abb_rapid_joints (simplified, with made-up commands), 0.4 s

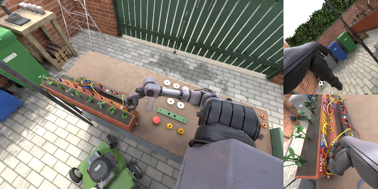R joints -16 43 122 66 -64 54, 382 -269 97, -18 79 -59, 87 -15 -46, 0, tips 15 39 108, 21 53 109, 5 44 63, -12 42 56, -28 40 51. L joints -30 24 129 1 -27 14, 416 322 138, 55 1 -83, -82 16 -54, 96, tips 15 12 123, 26 -105 124, 5 -106 125, -16 -106 122, -40 -102 103. Torso joints 526. Base. Head -63 60. Camera 190 -59 782, 23 -44 -87, -89 -45 0
T_ROB_R: MoveAbsJ [-16.0,42.7,121.5,65.6,-63.6,53.5], v10, fine, tool0;
T_ROB_R: g_MoveTo 0.0;
T_ROB_R: Set_thumb [14.8,39.4,107.7];
T_ROB_R: Set_index [21.4,53.3,109.3];
T_ROB_R: Set_middle [5.0,44.4,62.7];
T_ROB_R: Set_ring [-11.7,42.1,56.1];
T_ROB_R: Set_little [-27.7,40.0,51.2];
T_ROB_L: MoveAbsJ [-30.0,24.0,128.7,1.4,-27.4,14.5], v10, fine, tool0;
T_ROB_L: g_MoveTo 96.0;
T_ROB_L: Set_thumb [15.0,12.0,123.1];
T_ROB_L: Set_index [25.9,-105.4,124.4];
T_ROB_L: Set_middle [5.0,-106.2,125.3];
T_ROB_L: Set_ring [-16.1,-106.3,121.7];
T_ROB_L: Set_little [-39.7,-102.0,103.2];
Set_torso [525.9];
Set_base [0.0,0.0,0.0];
Set_head [-63.0,60.2];

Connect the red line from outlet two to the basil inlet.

T_ROB_R: MoveAbsJ [-12.9,35.3,123.0,57.2,-73.1,55.1], v100, fine, tool0;
T_ROB_R: Set_thumb [16.5,48.4,103.2];
T_ROB_R: Set_index [20.5,45.5,103.7];
T_ROB_R: Set_middle [5.0,44.4,62.6];
T_ROB_R: Set_ring [-11.6,42.1,56.0];
T_ROB_R: Set_little [-27.4,39.6,51.5];
T_ROB_L: MoveAbsJ [-30.0,24.1,128.7,1.5,-27.4,14.5], v10, fine, tool0;
Set_base [0.2,0.0,0.0];
Set_head [-62.9,60.2];
